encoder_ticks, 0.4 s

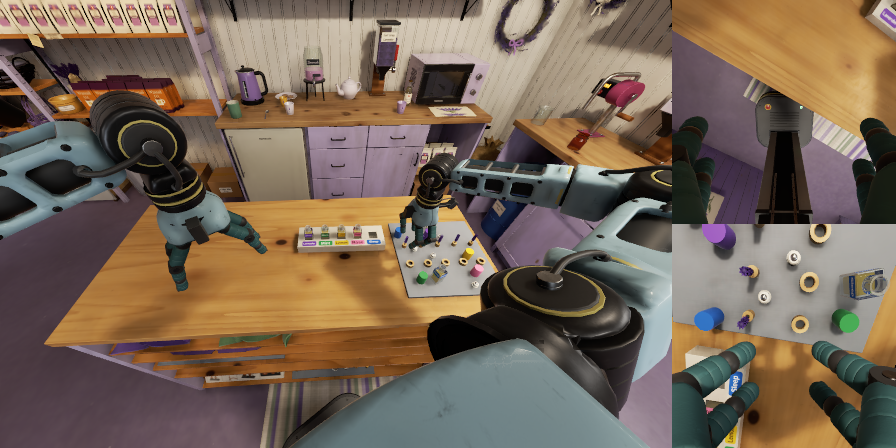R joints 59 99 -76 113 -92 73 35, 344 -460 134, 1 -1 -100, -94 34 -1, 42, tips 19 -29 131, 19 29 131, -19 29 131, -19 -29 131. L joints 104 18 -86 96 -76 97 -11, 409 8 313, 0 0 -100, 0 -100 0, 112, tips 19 66 131, 19 -66 131, -19 -66 131, -19 66 131. Torso joints 834. Head -33 47. Camera 111 -37 637, 57 -37 -73, -54 -84 0
2724,3178,1185,3338,999,2880,2448,42,19,-29,131,19,29,131,-19,29,131,-19,-29,131,3228,2252,1069,3141,1183,3150,1928,112,19,66,131,19,-66,131,-19,-66,131,-19,66,131,834,1673,2583

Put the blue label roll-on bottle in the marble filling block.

2723,3388,1048,3416,1017,2749,2216,42,19,-29,131,19,29,131,-19,29,131,-19,-29,131,3227,2251,1068,3139,1182,3149,1927,112,19,66,131,19,-66,131,-19,-66,131,-19,66,131,834,1674,2583
